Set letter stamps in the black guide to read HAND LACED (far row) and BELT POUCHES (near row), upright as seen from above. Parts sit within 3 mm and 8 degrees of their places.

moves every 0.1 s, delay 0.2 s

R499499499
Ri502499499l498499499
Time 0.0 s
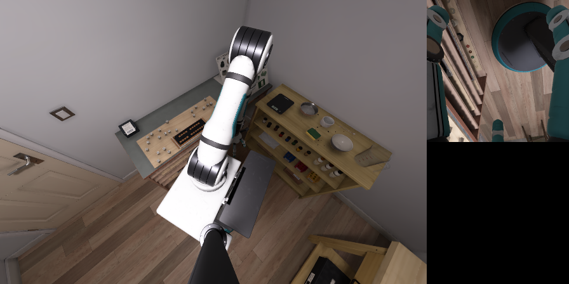C562 R530719363500600500452500412158t500410647i585472647m553573647r447573647l415472647e523556350 E438562

Ri510497495l490497495
Ri519494489l481494489
Ri518494489l482494489
Ri516495489l484495489
Ri512496491l488496491
hold
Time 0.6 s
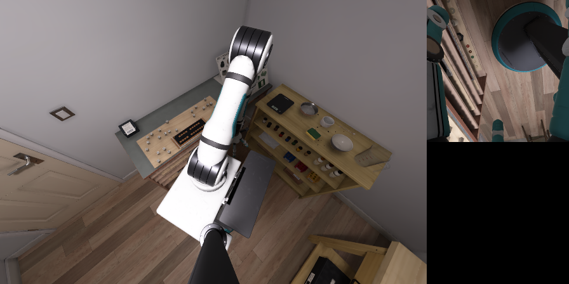C562 R530719363500600500452500412158t500410647i603466637m553573647r447573647l397466637e523556350 E438562

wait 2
Rt500504500m498497500r502497500
R500499500t500507500m496494500r504494500
Rt500510500m494492500r506492500
Rt500510500m494492500r506492500
R499499499t500509500m494492500r506492500
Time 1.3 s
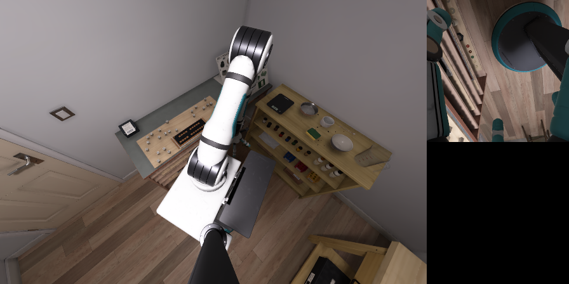C562 R531719363500600500452500412156t500414647i613463629m551570647r449570647l387463629e523556350 E438562

Rt500507500m494491500r506491500
Rt500505500m494491500r506491500
Rt500505500m494491500r506491500
R499499499t500506500m494491500r506491500
Rt500507500m493491500r507491500
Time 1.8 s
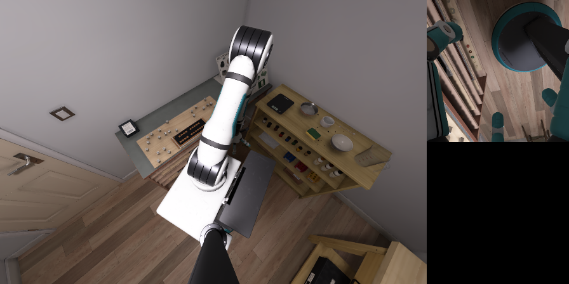C562 R531719363500600500452500412125t500428647i613463629m541556647r459556647l387463629e523556349 E438562

R499499499t500508500m493491500r507491500
Rt500508500m493491500r507491500
Rt500508500m493491500r507491500
Rt500508500m493491500r507491500
Rt500509500m493490500r507490500
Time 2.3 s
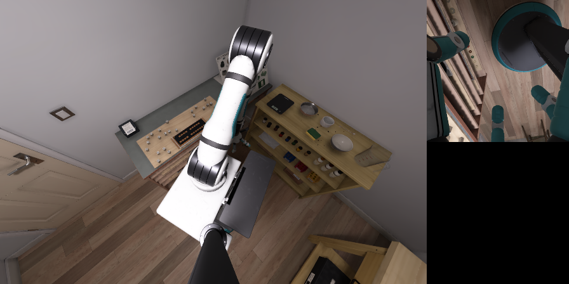C562 R530719363500600500452500412096t500438647i613463629m531543647r469543647l387463629e523556349 E438562

Rt500510500m493490500r507490500
Rt500510500m493490500r507490500 B501496496
Rt500511500m493490500r507490500 B504485485
Rt500511499m493490499r507490499 B508471472
Rt500511499m496495499r504495499 B511459460
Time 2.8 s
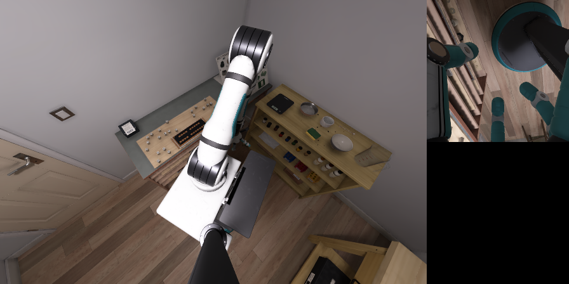C562 R530719363500600500452500412064t500452647i613463629m521529647r479529647l387463629e523556350 E438562

Rt500511500m496495500r504495500 B512449451
Rt500511500m498497500r502497500 B513442444
Rt500511500 B514439441
Rt500502499m497496499r503496499 B514440441
Rt500499500m499499500r501499500 B513444444
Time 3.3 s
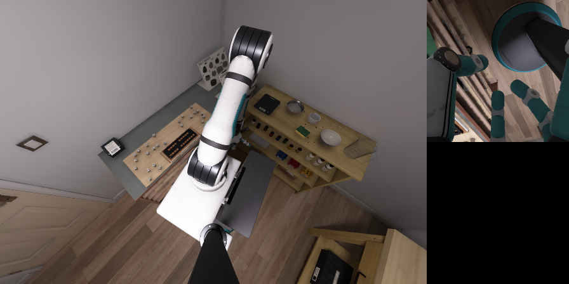C562 R531719363500600500452500412037t500470647i613463629m514520647r486520647l387463629e524556350 E438562

Rt500502500 B511451451
Rt500503499m499499499r501499499 B509460461
Rt500500501m501501500r499501500 B507472472
Rt500501500 B504486485
Rt500501500m500499500r500499500
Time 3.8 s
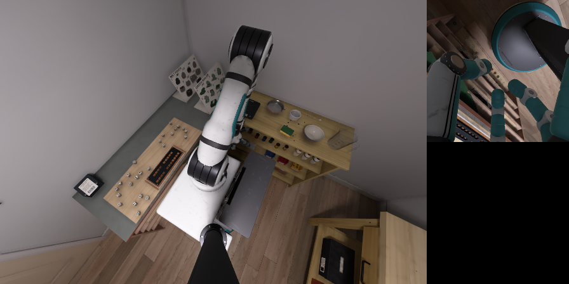C562 R530719362500600499452500412029t500475646i613463629m513517646r487517646l387463629e523556348 E438562

Rt500506497i498501502m497496498r503496498l502501502
Rt500501500i500501500m500501500r500501500l500501500
Rt500500501i500500499l500500499
Ri501499499l499499499
Ri501499499l499499499
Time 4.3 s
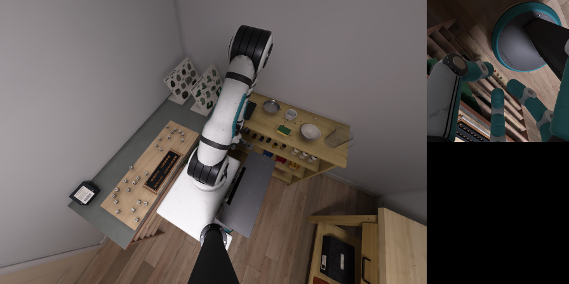C562 R530719363500600500452500412024t500478645i612464630m512516645r488516645l388464630e523555350 E438562

hold
hold
hold
Ri502500498l498500498 E509500
E533499
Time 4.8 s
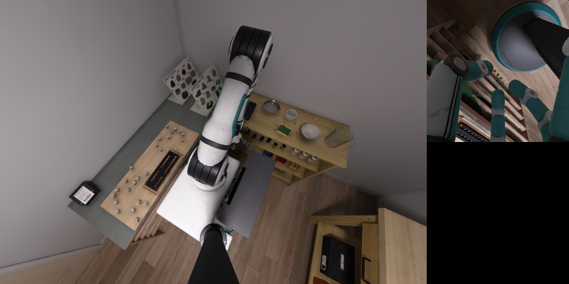C562 R530719363500600500452500412030t500477647i612464630m513518646r487518646l388464630e523556349 E438562

E567497
Ri503499497l497499497 E600495
E624494
E634494
Ri502499498l498499498 E628495
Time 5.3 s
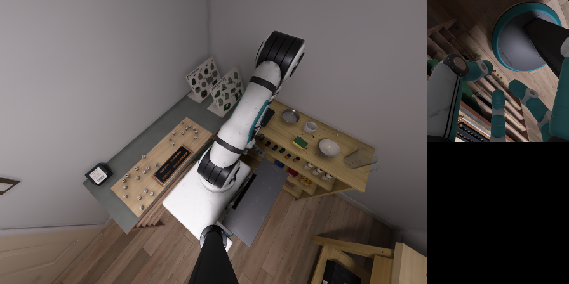C561 R558719353500600500434500425030t500477647i611464631m513518646r487518646l389464631e548556341 E451562

E606496
E572497
hold
hold
hold
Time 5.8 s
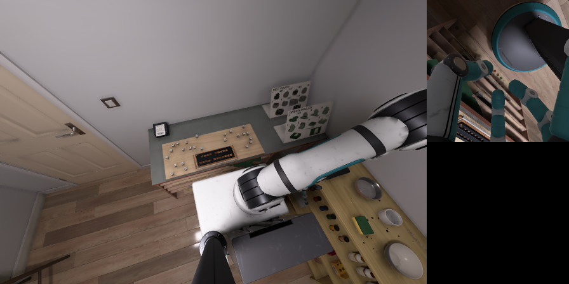C560 R616719295500600500403500478030t500477647i613463629m513518646r487518646l387463629e601556291 E487560

hold
hold
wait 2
R498500503500501500500
R496500507500502500500
R493499514500504500500
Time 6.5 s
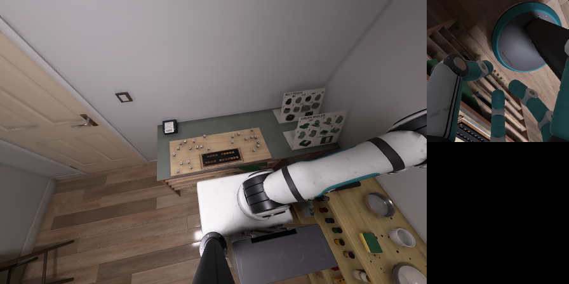C560 R619720288500600500401500483030t500477647i613463629m513518646r487518646l387463629e604556285 E490560

R490499520500506500500
R486499527500509500500
R482499532500511500500
R478499535500512500500
R475499535500513500500
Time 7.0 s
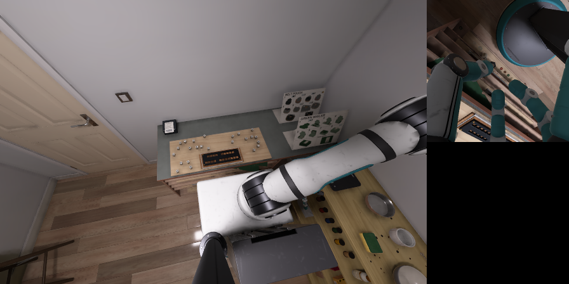C560 R614719299500600500400500495030t500477647i613463629m513518646r487518646l387463629e601556293 E490560

R474498534500514500500
R473498533500514500500
R472497531500513500500
R471496529500513500500
R471496527500514500500
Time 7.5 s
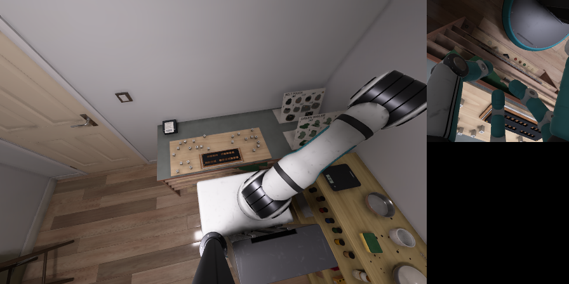C560 R601719317500600500402500519030t500477647i613463629m513518646r487518646l387463629e593555308 E490560

R472495526500514500500
R472495525500513500500
R471494524500513500500
R470494522499514500500
R470494521499514500500
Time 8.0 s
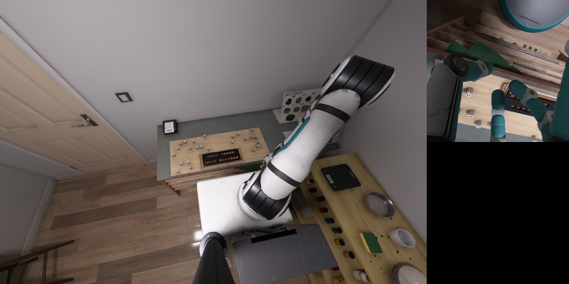C560 R585718330500600500410500543030t500477647i613463629m513518646r487518646l387463629e580554321 E490560

R470494520499513500500
R470494520499513500500
R470493520500514499500
R470493519500514499500
R469493517500514500500
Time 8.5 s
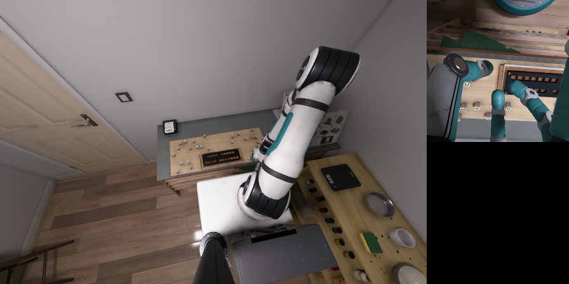C560 R569716341499600500423500564030t500477647i613463629m513518646r487518646l387463629e566553328 E490560

R469494517500514500500
R468494517500514500500
R468493517500514500500
R467493516500514500500
R466494516500514501500
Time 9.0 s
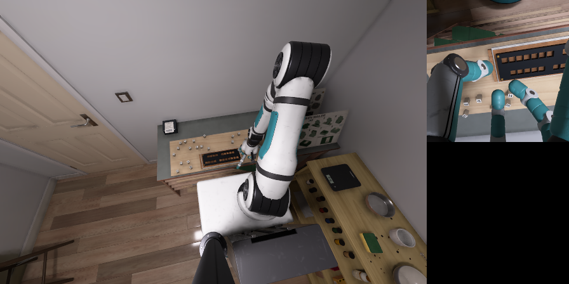C560 R552713351500600500442501582030t500477647i613463629m513518646r487518646l387463629e550551331 E490560

R465493516500514501500
R465493516500514501500
R464492517501514500500
R462492517501514500500
R461492517500513501500
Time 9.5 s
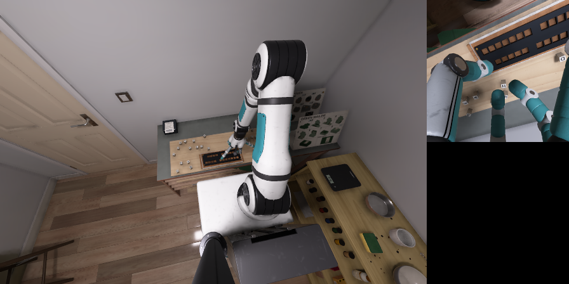C560 R533709360500600499465501594030t500477647i613463629m513518646r487518646l387463629e537549331 E490560

R460492517500514501500
R459492517500514501500
R457491516500513500500
R455491516500513500500
R453491516501514501500
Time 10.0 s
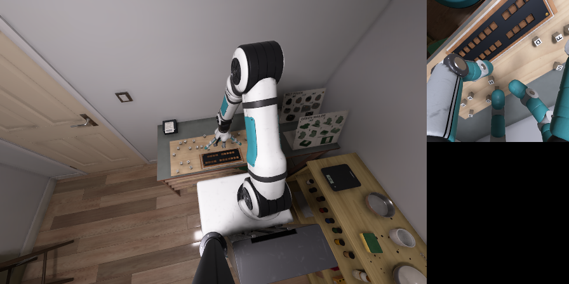C560 R512705370500600500490501600030t500477647i613463629m513518646r487518646l387463629e524550329 E490560

R452490516501514501500
R451490515500513501500
R448490515500513501500
R447489515500514501500
R448489513500513500500
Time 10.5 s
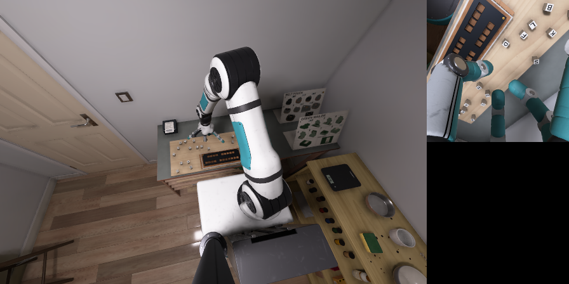C560 R485701379500600500515500599030t500477647i613463629m513518646r487518646l387463629e512553328 E490560

R452490511500511500500
R459492508500509501500
R468494506501507501500
R479495503501505501500
R488496501500503501500
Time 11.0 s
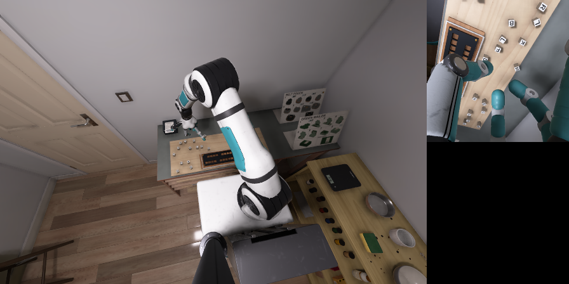C560 R460696386501600499536500593030t500477647i613463629m513518646r487518646l387463629e501559328 E490560

R496498501
R500499500
hold
hold
hold
hold
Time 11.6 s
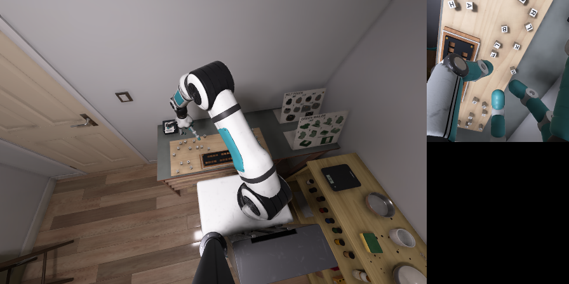C560 R455695387500600500539500592030t500477647i613463629m513518646r487518646l387463629e498561328 E490560

R503498498
hold
hold
R502499499
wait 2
R502501499
R502506499e499508500
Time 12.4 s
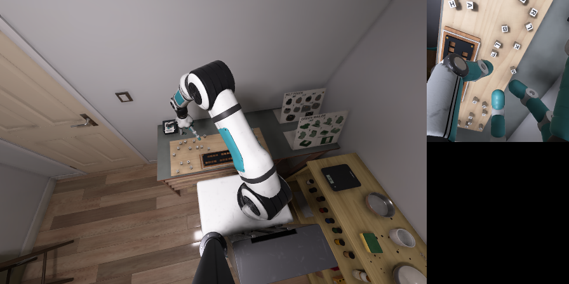C560 R455695387500600500539500592030t500477647i613463629m513518646r487518646l387463629e498561328 E490560

R501512499e499515500
R501517499e499520500
R501521499e498522501
R502525499e498524502
R501522499e498523501
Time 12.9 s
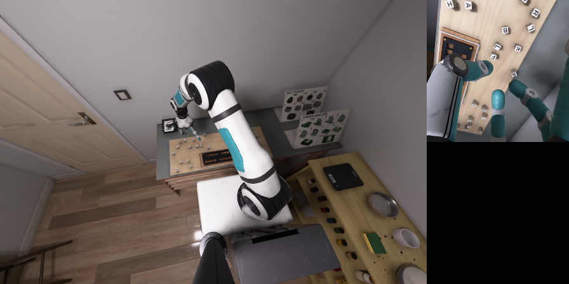C560 R455696387500600500539500592030t500477647i613463629m513518646r487518646l387463629e498560328 E490560

R501519499e499522500
R501519499e499522500
R502520499e499522500
R502520499e499522501
R501519499e499521500
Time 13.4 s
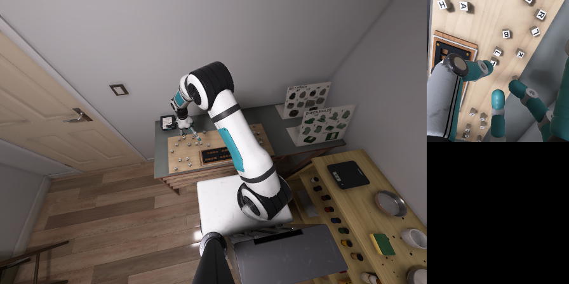C560 R455697387500600500539500592030t500477647i613463629m513518646r487518646l387463629e498561328 E490560

R501519499e499521500
R501519499e499522500
R502519499e499522500
R501520499e499522500
R501520499e499522500
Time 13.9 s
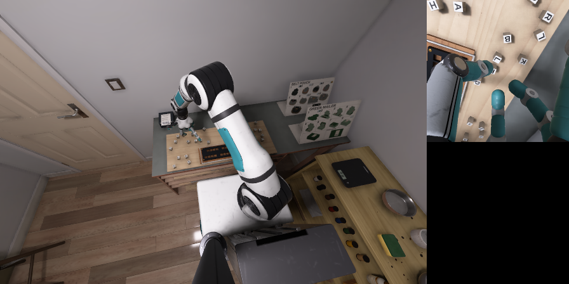C560 R455697387500600500539500592030t500477647i613463629m513518646r487518646l387463629e498561328 E490560

R501520499e499522500
R501519499e499522500
R502517499e500521500
R501514499e501519498
R501508500e500513499
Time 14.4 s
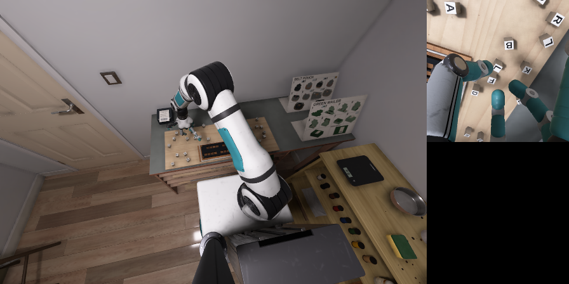C560 R455697386500600500539500592030t500477647i613463629m513518646r487518646l387463629e498560328 E490560

hold
hold
hold
hold
hold
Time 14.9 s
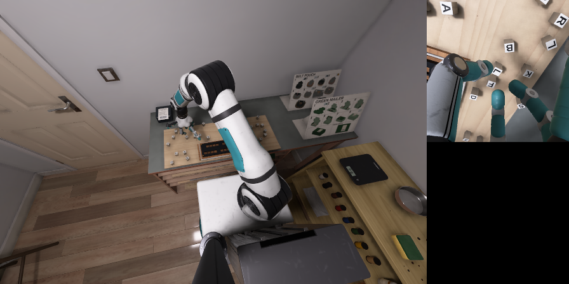C560 R455695387500600500539500592030t500477647i613463629m513518646r487518646l387463629e498561328 E490560

R504513500500495500500
R508526502500488500500
R515525505500476500500
R520515509501466500500
R523510509501461500500
R522511509500462500500
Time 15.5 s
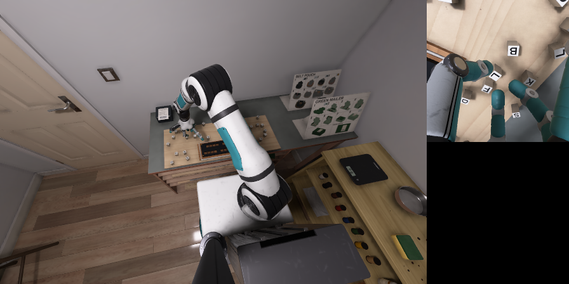C560 R458703388500600500521500598030t500477647i613463629m513518646r487518646l387463629e498565331 E490560

R516519506500471500500
R510527504500481500500
R505522501500491500500
R503513500
hold
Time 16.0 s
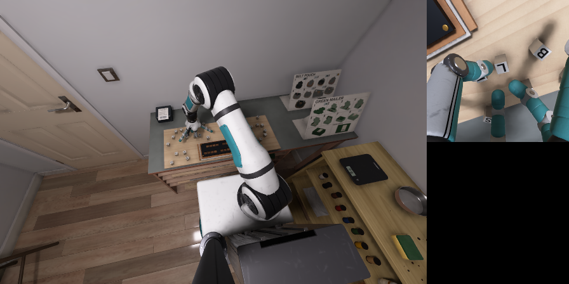C560 R467713392500600500465500594030t500477647i613463629m513518646r487518646l387463629e500571337 E490560

R501500499
hold
hold
R495501499500499500500
R490504498t500502500m500499500r500499500
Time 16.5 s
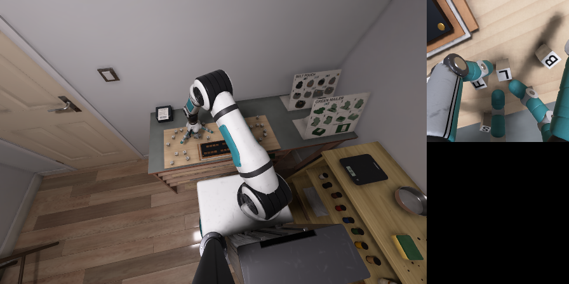C560 R467716392500600500463500593030t500477647i613463629m513518646r487518646l387463629e500573338 E490560

R492508498t500501499m501500500r499500500
R497511498t500504498i498501501m498497499r502497499l502501501
R501509499t500501500i499500500m500499500r500499500l501500500
R501504499t500504501m498497501r502497501
R501501499t500506501m496495501r504495501
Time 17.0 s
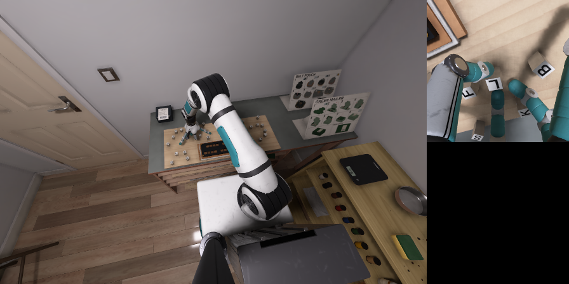C560 R464720392501600500462501592026t500479645i611464631m513517646r487517646l389464631e497576339 E490560

Rt500504500m494493500r506493500
Rt500505500m496495500r504495500
Rt500502499m499499499r501498499
R502497499t500506497i503499497m498498498r502496497l497499497
R501494499t500508495i499500501m497496496r503494495l501500501
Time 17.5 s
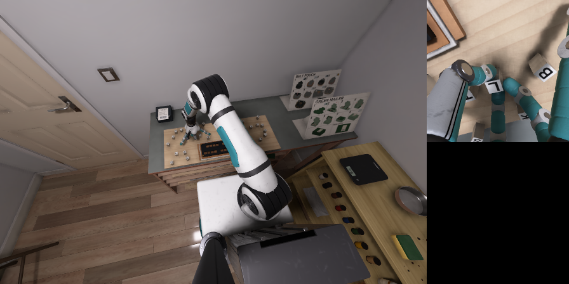C560 R464721392500600500462500592016t500484647i608465633m509512647r491513648l392465633e497578339 E490560

R501485500t500507496i496501503l504501503
R502477499t500507497i495502504r504493496l505502504
R508470498500499500500t500507497i495502504m498497499l505502504
R516469495500498500500t500508496i494502504m498496498r505492496l506502504
R529476491500497500500t500509495i495502504m497495497r505491495l505502504
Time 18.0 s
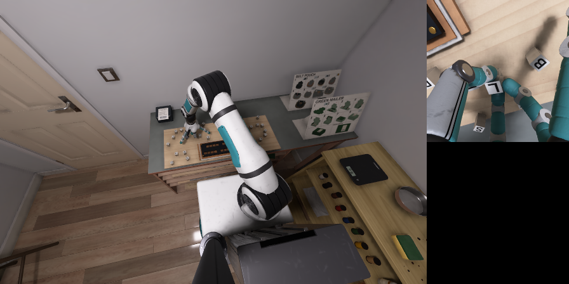C560 R465714392500600500462500592014t500485646i604466637m508511645r490514647l396466637e498573337 E490560

R542485487500496500500t500510495m496494497r506490495
R554492484500495500500i497501502m496495497l503501502
R560496482500494500500i500500499l500500499
R563499480500494500500i501500499l499500499
R562500481500494500500i499500501r505490494l501500500
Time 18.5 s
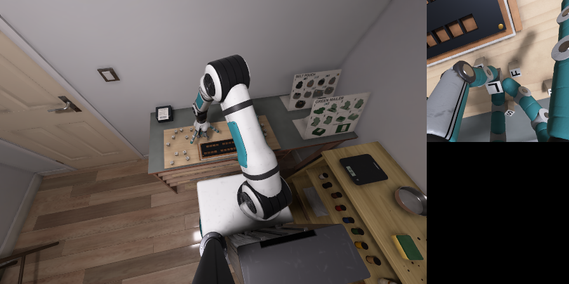C560 R485705386500600500455500589013t500486646i598468641m508511646r491514647l402468642e508560333 E490560

R556500483500495499500i495502503l505502503
R548502485500495499500i496501502
R534505489i500500499m497496497l505501503
R521508493500498500500i499500500
R510512497t500510494i497501502r505490494
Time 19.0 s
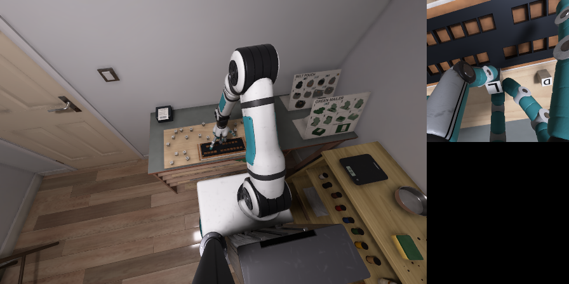C560 R513707377500600500446500584013t500485647i594469643m508511646r490513647l406470643e523553332 E490560

R504515499i495502503m497496498
R501513500500500499500
R501508499i499500500r505489494
R501503499i499500500
R501500499
